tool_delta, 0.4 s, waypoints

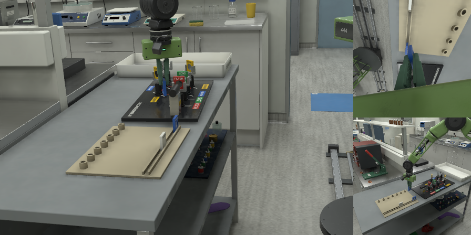R -58 383 1443, 0 100 -1, -99 0 -14, 7. Base. Camera 546, -2 32 95, 100 6 0

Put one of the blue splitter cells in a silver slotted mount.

R358455499500499481493 B500500500
